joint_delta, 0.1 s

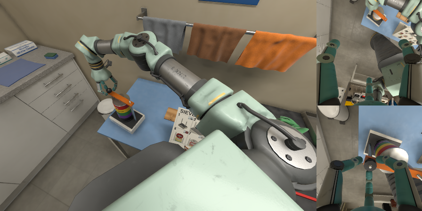R joints 95 1 -113 43 -97 94 -3, 645 -49 1065, 0 1 -100, -97 -23 0, 39, tips 0 -27 147, 24 13 147, -24 14 147. L joints 146 -3 -133 33 -98 163 -133, 478 70 1532, 0 0 -100, 0 -100 0, 142, tips 0 82 147, 71 -41 147, -71 -41 147. Torso joints 503. Base. Head -32 52. Camera 92 -40 1531, 52 -33 -79, -53 -85 0

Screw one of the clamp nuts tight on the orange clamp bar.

R500500500499500500487501t500500500i501500500m500500500 B500500500
